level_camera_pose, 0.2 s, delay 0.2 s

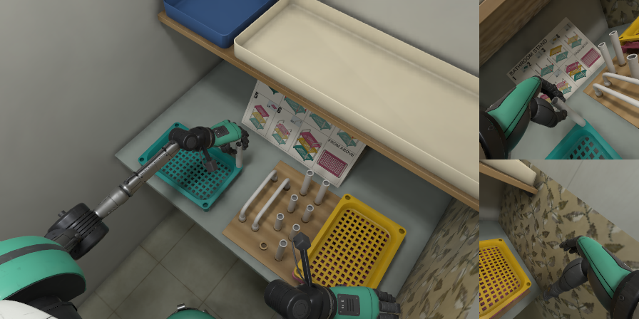R 241 771 116, 34 94 9, 94 -33 -11, 96, tips 15 -12 123, 21 106 124, 4 106 125, -13 107 122, -28 104 102. L -5 941 584, 26 95 14, -81 30 -51, 14, tips 15 -31 124, 24 -60 125, 6 -59 125, -10 -43 56, -22 -42 51. Camera 1094, 0 87 50, 100 0 0
R560693279534594509594467489096t500500500i500500500m500500500r500500500l500500500 L499735396526595514419530449014t500500500i500500500m500500500r500500500l500500500

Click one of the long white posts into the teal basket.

R560692279534593509594467489096 L499738396526596514419529449000t502477492i498511496m499510496
